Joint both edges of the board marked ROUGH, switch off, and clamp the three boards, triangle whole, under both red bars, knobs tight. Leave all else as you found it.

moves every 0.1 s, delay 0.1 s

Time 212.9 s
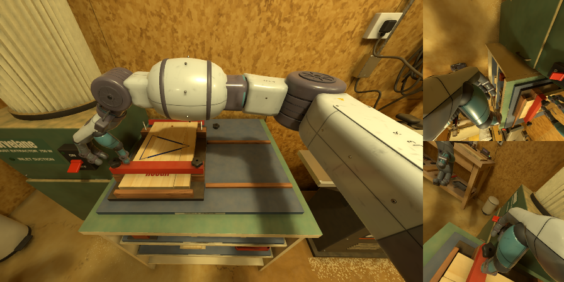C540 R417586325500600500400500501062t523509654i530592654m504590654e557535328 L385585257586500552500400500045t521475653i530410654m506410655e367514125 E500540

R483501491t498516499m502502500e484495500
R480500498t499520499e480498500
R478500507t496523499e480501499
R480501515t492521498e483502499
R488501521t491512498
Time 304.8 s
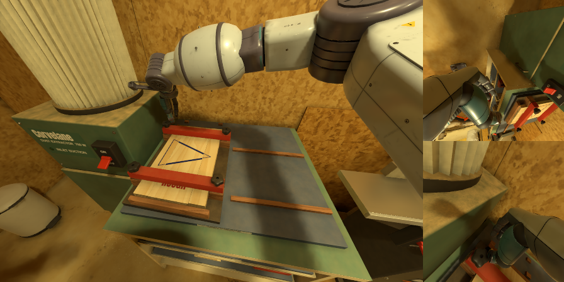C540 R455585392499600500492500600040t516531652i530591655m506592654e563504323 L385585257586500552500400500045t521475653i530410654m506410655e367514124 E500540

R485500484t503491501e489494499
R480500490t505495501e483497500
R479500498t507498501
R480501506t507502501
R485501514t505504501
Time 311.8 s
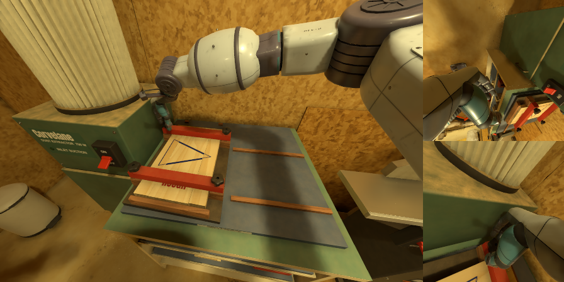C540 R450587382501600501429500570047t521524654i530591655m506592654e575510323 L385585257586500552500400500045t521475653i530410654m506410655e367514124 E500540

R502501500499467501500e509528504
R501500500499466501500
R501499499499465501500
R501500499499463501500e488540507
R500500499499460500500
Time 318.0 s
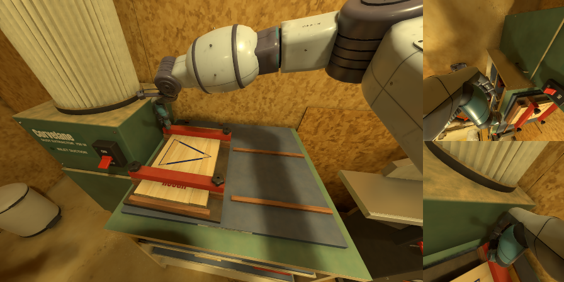C540 R450587382499600500448500585026t520533653i529577654m506581654e571504322 L385585257586500552500400500045t521475653i530410654m506410655e367514124 E500540

hold
hold
R500499502500515499500
R499499503500529499500e473487498
R499499503500537499500
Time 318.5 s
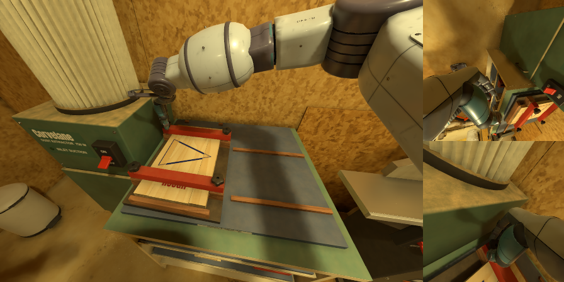C540 R449587383499600500464500593026t520533653i529577654m506581654e567501322 L385585257586500552500400500045t521475653i530410654m506410655e367514124 E500540

R499499503500535499500
R500499502500524499500
hold
hold
hold
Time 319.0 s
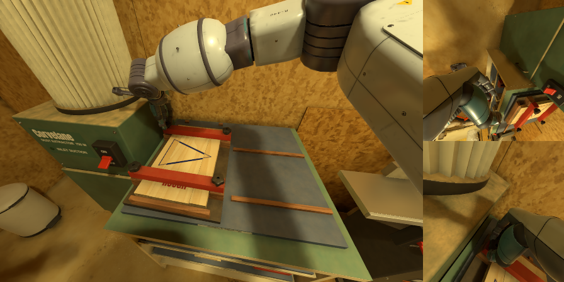C540 R449587383499600500504500600026t519533653i529577654m506581654e555498321 L385585257586500552500400500045t521475653i530410654m506410655e367514124 E500540

R500499502500515500500t506536488i500480492m500489496e481495498
R500499502500528500500
R500499502500524499500
R500499501500511499500
hold
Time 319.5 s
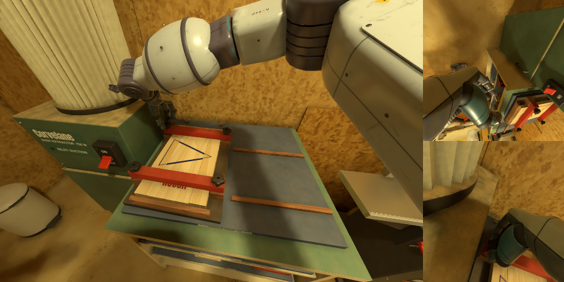C540 R450587384499600500530500595026t519533653i529577654m505581654e547498321 L385585257586500552500400500045t521475653i530410654m506410655e367514124 E500540

hold
hold
Rt503519495i500490497m500494498
Rt499500500i500499500m500499500
Rt500499500i500501500m500501500
hold
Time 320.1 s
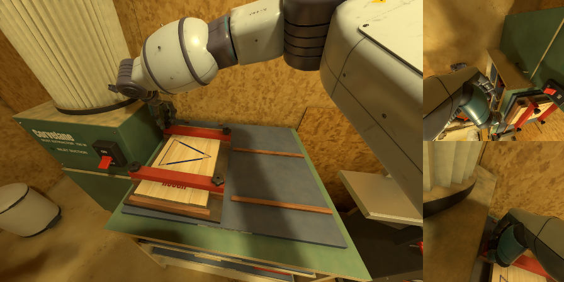C540 R450587384500600501531500595028t519532653i529578655m505581654e546498321 L385585257586500552500400500045t521475653i530410654m506410655e367514124 E500540

Rt500501500i500501500m500501500
Rt500500499i500501500m500501500
Rt501497500i500505500m500505500
Rt502494500i500511500m500508500
Rt502493500i500511500m500509500
Rt502496500m501505500
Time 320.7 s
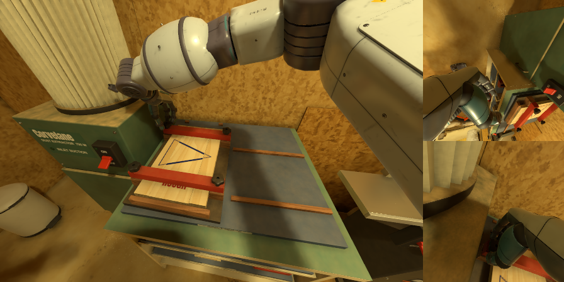C540 R450587384500600500531500595044t520525653i529588655m505590655e546498321 L385585257586500552500400500045t521475653i530410654m506410655e367514124 E500540

Rt501499500
hold
Rt500501500
hold
R500500500500487500500
R500500499500465500500e537499501
R502500498500450500500
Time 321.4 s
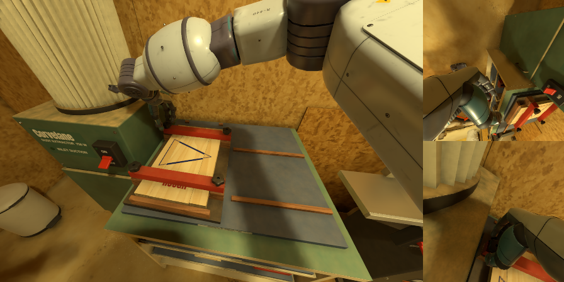C540 R450587384500600500520500598047t521524653i529591655m506592655e548498321 L385585257586500552500400500045t521475653i530410654m506410655e367514124 E500540

R503499497500448501500e552509502
R502499498499452501500e543508500
R500499499500458501500
R500500499500462501500e529520503
R501500499499465502500
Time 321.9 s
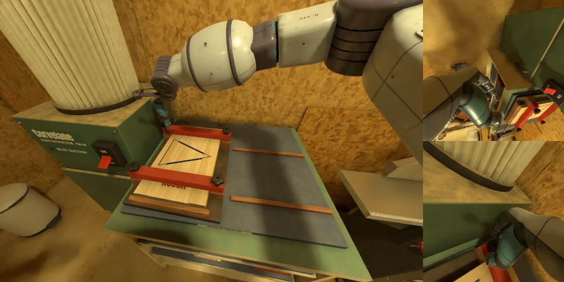C540 R450586383501600501443500582047t521524653i529591655m506592655e568500321 L385585257586500552500400500045t521475653i530410654m506410655e367514124 E500540

R502500500499466502500
R502501500499467501500e514532505
R501501500499468501500
R501499500499468501500e502535506
R501501499499466501500
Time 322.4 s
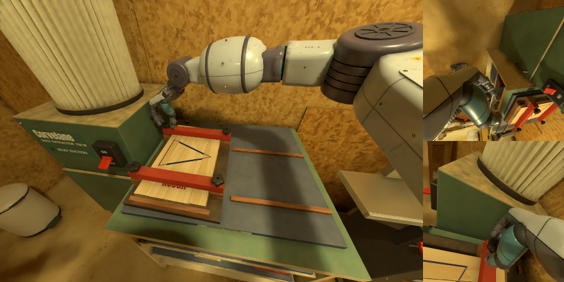C540 R450587382500600501407500538047t521524653i529591655m506592655e576515324 L385585257586500552500400500045t521475653i530410654m506410655e367514124 E500540

R501500500499463500500
R500500500499460500500m500502500e473534507
R499500500499457500500
R498500499499453499500m500503500
R499501499499450499500e435513503
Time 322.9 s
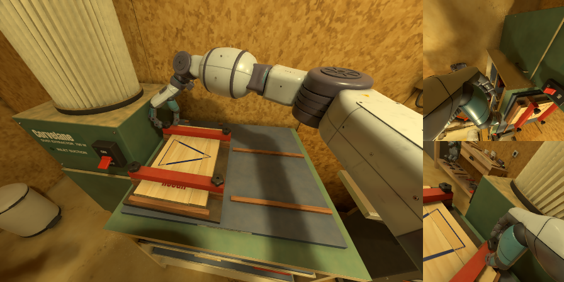C540 R452586383499600501404499472047t521524653i529591655m506591654e568533327 L385585257586500552500400500045t521475653i530410654m506410655e367514124 E500540

R500501501500447499500m500501500
R501500502500448498500m500499500
R500500500499464498500
R499499499499484498500
hold
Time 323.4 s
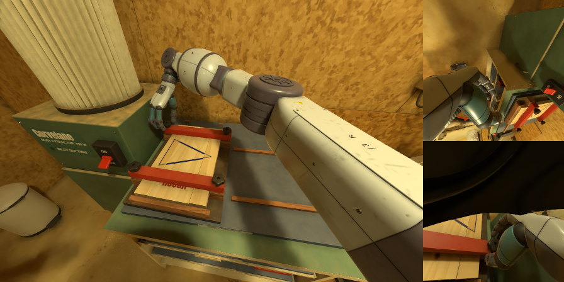C540 R452587383498600499449499414047t521524653i529591655m506592654e536537326 L385585257586500552500400500045t521475653i530410654m506410655e367514124 E500540

hold
hold
Rt500503500i501497500m500497500
Rt500505500i501495500m500495500
Rm500495500
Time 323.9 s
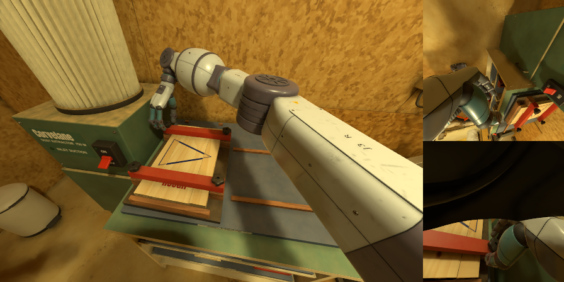C540 R452587383500600500450500414045t521525653i530590655m506590654e533536326 L385585257586500552500400500045t521475653i530410654m506410655e367514124 E500540

Rt500504500i500495500m500495500
R500500500t500504500i500495500m500495500
Rt500504500i500495500m500495500
Rt500504500i500495500m499500500
Rt500504500i500501500m500501500
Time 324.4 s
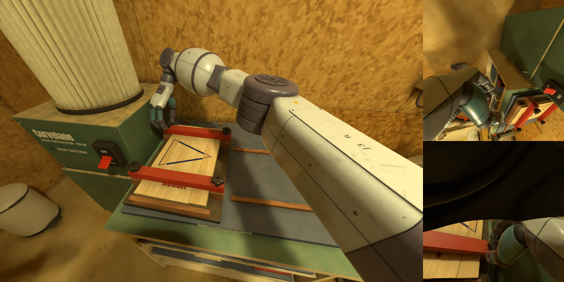C540 R452587383500600500450500414032t522531653i530583655m506584655e533536326 L385585257586500552500400500045t521475653i530410654m506410655e367514124 E500540

Rt500504499i499497499m500497499
Rt501516496i499488497m501492498
Rt502523493i499482495m500490497
Rt502523493
Rt503526492i500482494m500490497
Rt503529490i500480493m501489496
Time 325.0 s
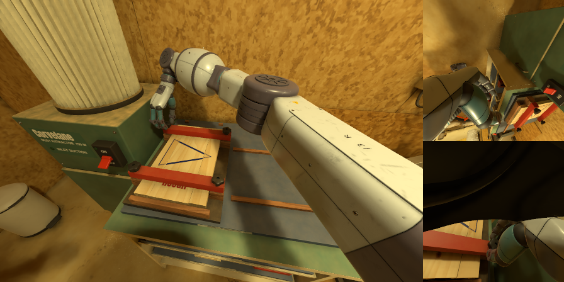C540 R452587383500600500450500414027t521534653i530581655m505582654e533536326 L385585257586500552500400500045t521475653i530410654m506410655e367514124 E500540

Rt503531489i499478492
hold
Rm501489496
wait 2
R499499500500514500500e524498504
R499499500500529500500
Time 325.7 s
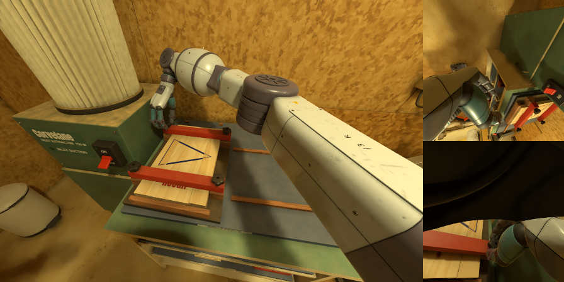C540 R452587383500600500450499414027t522535653i530581654m506582654e533536326 L385585257586500552500400500045t521475653i530410654m506410655e367514124 E500540

R500499500500537500500
R500499500500536501500e557499503
R499499500500524501500
hold
R500499501500502501500
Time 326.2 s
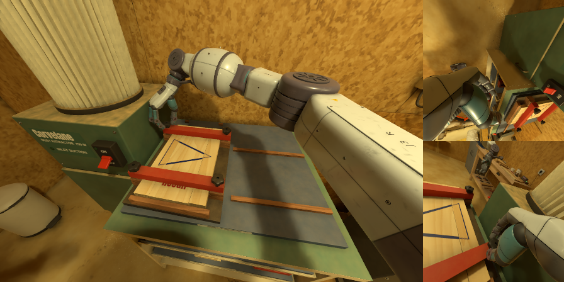C540 R451587382501600500414501448027t522535653i530581654m506582654e555535328 L385585257586500552500400500045t521475653i530410654m506410655e367514124 E500540

hold
hold
R499499501500520500500
R498499501501539500500e545484497
R499499500501538501500e544476495
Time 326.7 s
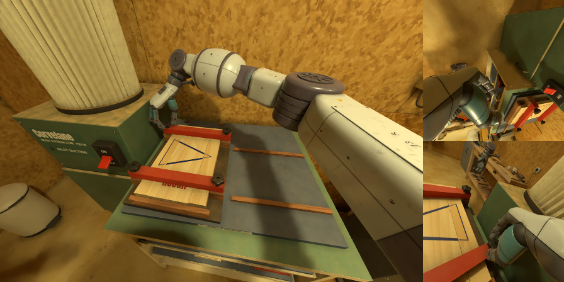C540 R452587382501600499410500457027t523534653i530581654m506581654e559535328 L385585257586500552500400500045t521475653i530410654m506410655e367514124 E500540

R500499500501520502500
hold
hold
hold
R499499501500515500500e507480498
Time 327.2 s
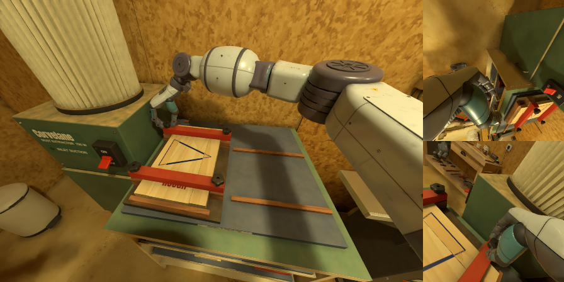C540 R451587382500600500401500489027t522534653i530581654m506582654e571530327 L385585257586500552500400500045t521475653i530410654m506410655e367514124 E500540

R498499501500529500500
R498498501500536500500t500532489e513452492
R499499501500526501500
R499499501501513501500
hold
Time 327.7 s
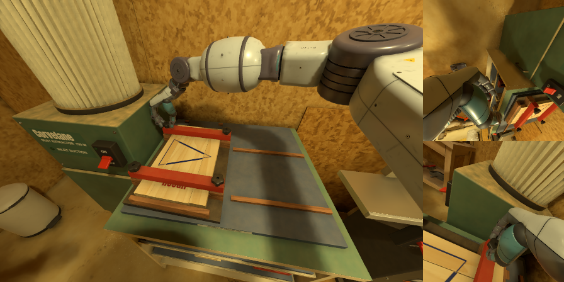C540 R451587382500600499404500528027t522534653i530580654m506581654e575515325 L385585257586500552500400500045t521475653i530410654m506410655e367514124 E500540

hold
hold
R499499502500512500500
R498499502500524500500
R498499502500531500500e481445487
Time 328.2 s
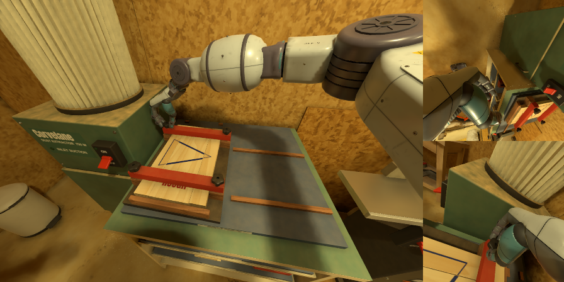C540 R451587382500600499407500536027t521534653i530580654m506581654e575511324 L385585257586500552500400500045t521475653i530410654m506410655e367514124 E500540

R498499502501528500500
R499499502501517500500
hold
R500499502
hold
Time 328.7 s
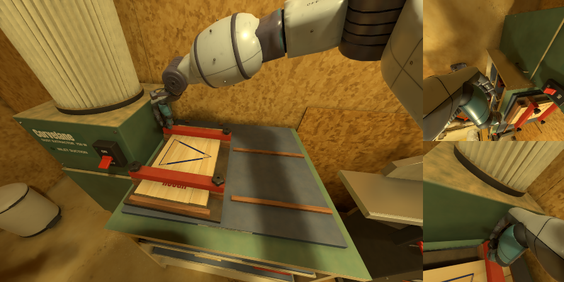C540 R451587382499600500425500567027t520533653i530579654m506582654e568494319 L385585257586500552500400500045t521475653i530410654m506410655e367514124 E500540

R499499502500501499500
R499499502500509499500e495496499
R499499502501520500500t504533488i500480493e492495499
R499499502501528500500e491500501
R499499503501530500500e491508504
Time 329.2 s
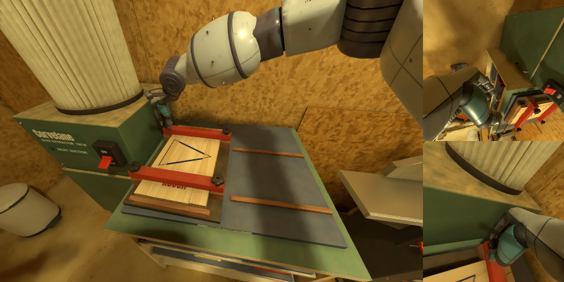C540 R450587382500600499434501575027t520534653i530579654m506582654e567492319 L385585257586500552500400500045t521475653i530410654m506410655e367514124 E500540

R499499503501522500500e494509504
R499498502501511500500
hold
hold
R500499502500519500500e490509504
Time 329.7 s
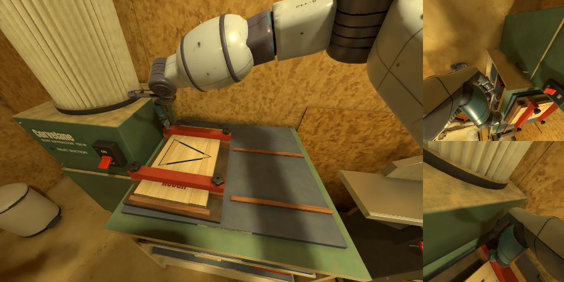C540 R450587382499600500460500591027t519533653i531579654m506582654e564495320 L385585257586500552500400500045t521475653i530410654m506410655e367514124 E500540

R500499503500535500500t506533488i498482493e478513506
R499499503501531499500
R499498502e488504502
Re498503501
Rt509534489
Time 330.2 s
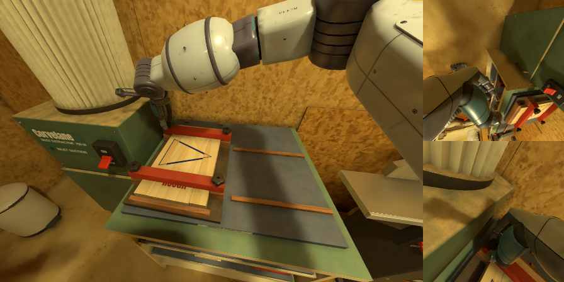C540 R450587383500600500493500600027t518533653i530579654m506582654e558498321 L385585257586500552500400500045t521475653i530410654m506410655e367514124 E500540

hold
R500498501500507500500
R500499502500520500500e480497499
R500499502500529500500
R500498502500533499500e463498498
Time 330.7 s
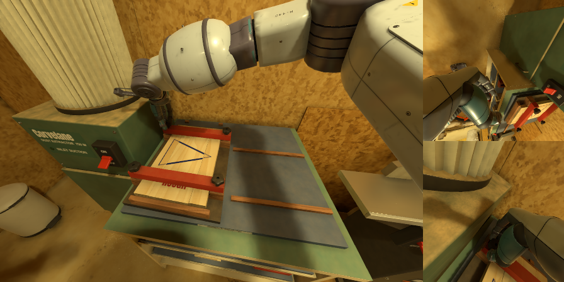C540 R450587383499600500509500600027t519533653i530579654m506582654e552498321 L385585257586500552500400500045t521475653i530410654m506410655e367514124 E500540

R500499502500527499500
R500498501500515499500
Rt512534488i499482494
hold
hold
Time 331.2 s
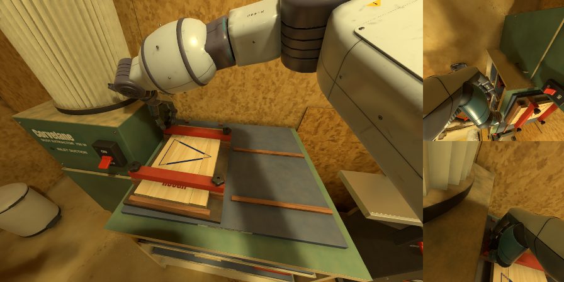C540 R450587383499600500536500593027t517533653i530578654m506583654e545499321 L385585257586500552500400500045t521475653i530410654m506410655e367514124 E500540

Rt509526493i499487496m500491497
Rt503509498i500495499m500497499
Rt499500500i500500499m500501500
Rt500499500i500501500
R501499500m500501500
Rt501500500i500501500m500501500
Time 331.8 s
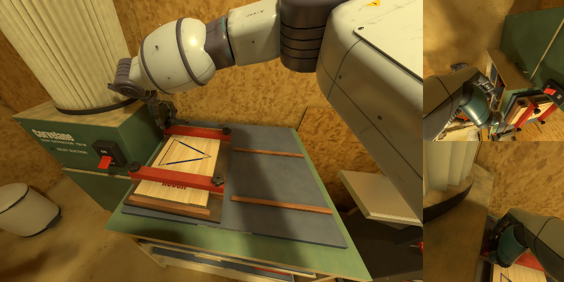C540 R450587384500600500537500593031t516530653i531580654m506584655e545499321 L385585257586500552500400500045t521475653i530410654m506410655e367514124 E500540

Rt501499500i500503500m500503500
Rt502495500i499508500m500506500
Rt504492500i499512500m500508500
Rt504494500i499509500m500505500
Rt503498500i500504500
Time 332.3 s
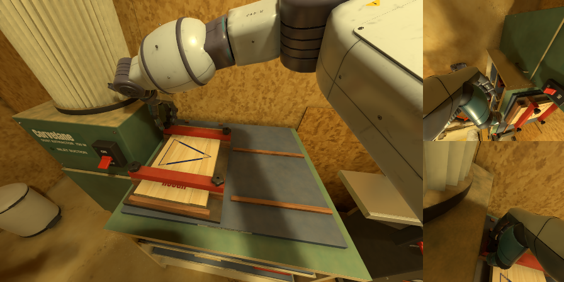C540 R450587384500600500537500593046t519524653i530590654m506591655e545499321 L385585257586500552500400500045t521475653i530410654m506410655e367514124 E500540

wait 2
Rt500501500
R500499500
R500495500
R501488500500499500500
R504478500500490500500e516486496
R509471499500478500500e534480494
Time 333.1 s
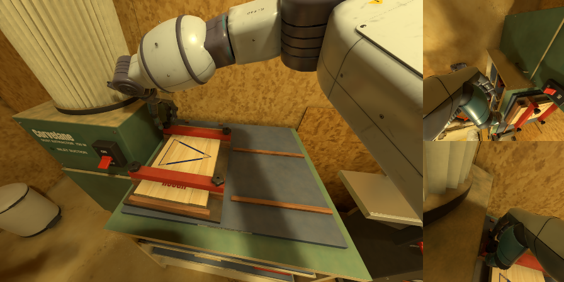C540 R450585383500600500537500593047t521524653i530592654m506592655e545498321 L385585257586500552500400500045t521475653i530410654m506410655e367514124 E500540

R523476496500463500500e562486495
R536487494500454500500e584499495
R544496494500452501500e590509493
R544499494499454501500e581508488
R540500493499458501500e568513488
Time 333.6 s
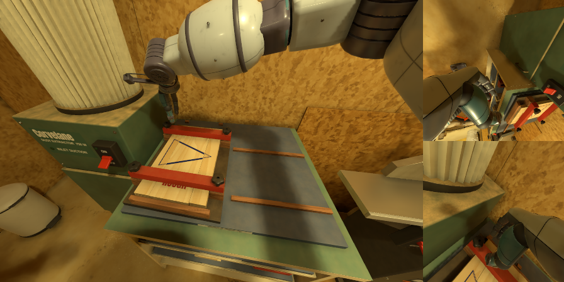C540 R462576382501600500477500597047t521524653i530592654m506592655e574494318 L385585257586500552500400500045t521475653i530410654m506410655e367514124 E500540

R535499493499462501500e559520489
R533500494499465501500e551529492
R532501495499466501500e546539494
R532501496499466501500e540551497
R532502495498466500500e532554499
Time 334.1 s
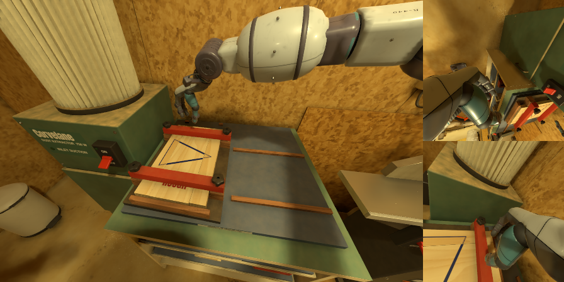C540 R479575379501600501422500563047t521524653i530592654m506592655e603504314 L385585257586500552500400500045t521475653i530410654m506410655e367514124 E500540

R532501495498465500500e523546498
R532501495499463500500e514536499
R532501495499461500500e505531502
R535502494498458500500e499528504
R539502493498453499500e493523506
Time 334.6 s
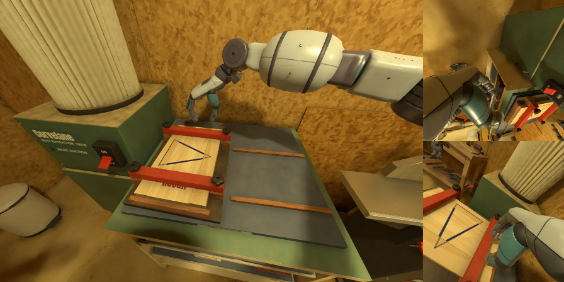C540 R495576376500600502400500507047t521524653i530592654m506592655e613525313 L385585257586500552500400500045t521475653i530410654m506410655e367514124 E500540

R542501493499450499500e486516509
R542501493499448499500e482510510
R537500493498453499500e480503510
R528501494498464498500
R517500497499478498500
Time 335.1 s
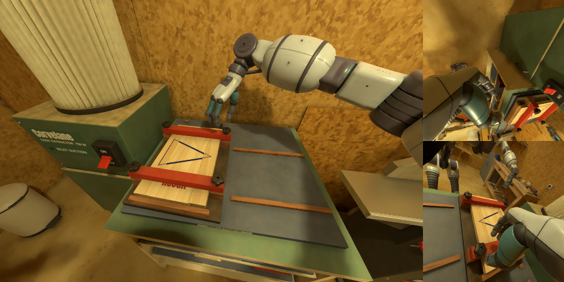C540 R515576373498600501427499431047t521524653i530592654m506592655e609532316 L385585257586500552500400500045t521475653i530410654m506410655e367514124 E500540

R508501498499490497500
hold
R500500500
hold
hold
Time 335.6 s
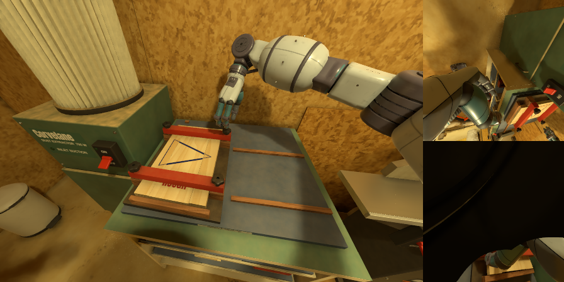C540 R520576372500600500442500418047t521524653i530592654m506592655e606533317 L385585257586500552500400500045t521475653i530410654m506410655e367514124 E500540

hold
R498507497
R496514494
R497519495
R499517499e501506500
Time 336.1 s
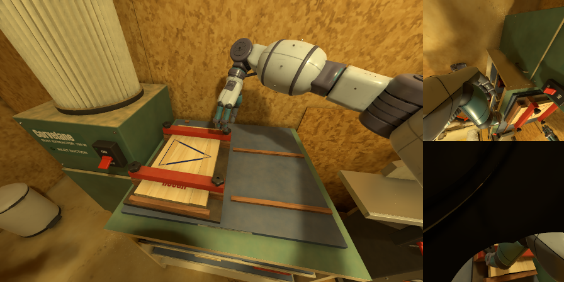C540 R519579370501600500442500418047t521524653i530592654m506592655e606534317 L385585257586500552500400500045t521475653i530410654m506410655e367514124 E500540

R500517500e501506500
R500516500e501506500
R500511500
hold
hold
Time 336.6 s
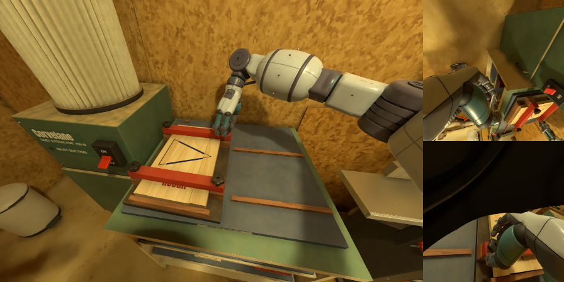C540 R519586370501600500442500418047t521524653i530592654m506592655e607537317 L385585257586500552500400500045t521475653i530410654m506410655e367514124 E500540

hold
Rt500503500i500498500m500496499
Rt500505500i500496500m500495499
Rm500495500
Rt500504500i500497500m500496500
Rt500503500i500497500m500496500
Rt500503500i500497500m500495500
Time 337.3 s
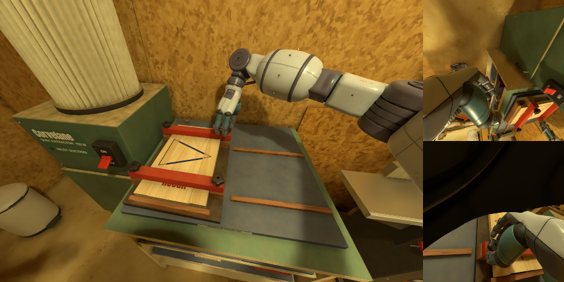C540 R519586370500600500442500418038t521529653i530588654m506586654e607537317 L385585257586500552500400500045t521475653i530410654m506410655e367514124 E500540

Rt500504500i500497500
Rt500499500i500497500m500496500
Ri500497500m500501500
Ri500497501m500501500
Ri500497501
Ri500496500
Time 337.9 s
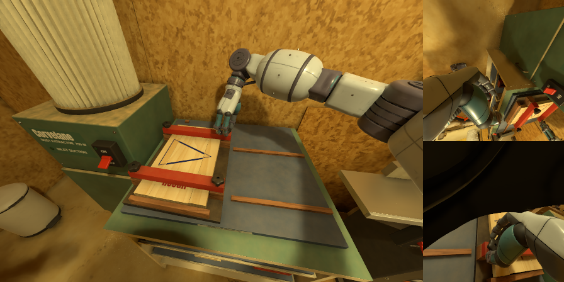C540 R519586370500600500442500418033t521529653i530582655m506583654e607537317 L385585257586500552500400500045t521475653i530410654m506410655e367514124 E500540

Rt500502500i500498499
Rt501512498i500493498m500496499
Rt501517496i500489497m500494498
R500500500
Rt501518495i500487496m500495498
Rt501521495i499485496m501494498
Rt502524493i499483494m501493497
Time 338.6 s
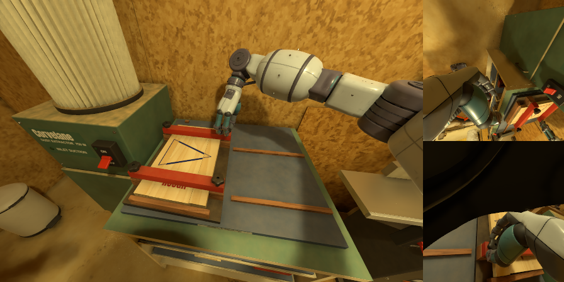C540 R519586370500600500442500418028t522532653i530580654m506581654e607537317 L385585257586500552500400500045t521475653i530410654m506410655e367514124 E500540

R500500500500499500500t502527492i499481494m501492497
Rt503531490i499479493m500491497
Rt503532489i499478492m500490496
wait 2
R499499500500520500500
R498499500500539500500e536499481
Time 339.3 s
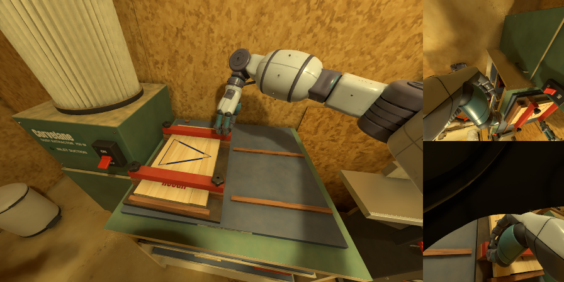C540 R519586370500600500443500418027t521533653i529580654m505581654e607537317 L385585257586500552500400500045t521475653i530410654m506410655e367514124 E500540

R499499500501550501500
R499499500501547501500e543494473
R499499500500532502500
R499499501
hold
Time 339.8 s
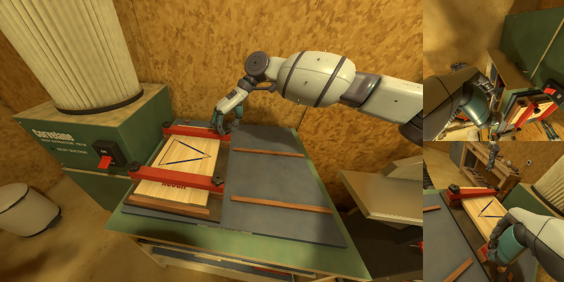C540 R518586370501600499404501471027t520533653i529579654m506581654e624536307 L385585257586500552500400500045t521475653i530410654m506410655e367514124 E500540

hold
hold
R499499501501515500500
R498499501501530500500e521488484
R498499501501538500500
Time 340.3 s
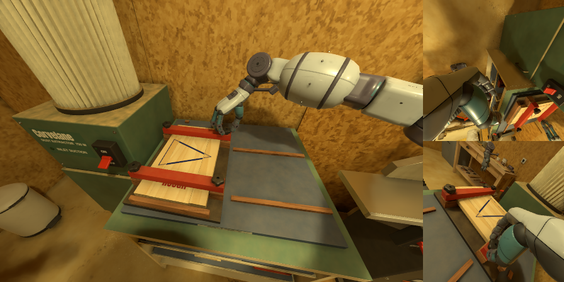C540 R518586370500600499402500479027t521533653i529579654m506581654e626536306 L385585257586500552500400500045t521475653i530410654m506410655e367514124 E500540

R499499501501536501500
R499499501501523501500
R500499501501510501500
Re502496498
hold
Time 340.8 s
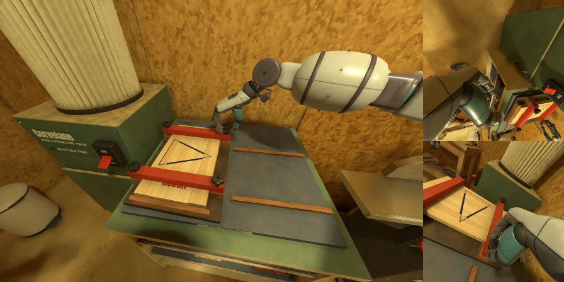C540 R517586370500600500403500526027t520533653i529579654m506581654e634530299 L385585257586500552500400500045t521475653i530410654m506410655e367514124 E500540

hold
hold
R499499502500513500500
R499499502500527500500
R499499502500536500500e505475492
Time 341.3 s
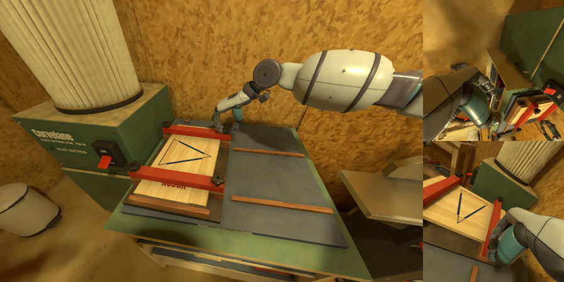C540 R517586370500600499407500536027t521533653i529579654m506581654e634528298 L385585257586500552500400500045t521475653i530410654m506410655e367514124 E500540

R499499502501536500500e503481494
R499499502501525500500
hold
hold
R500499501501500500500
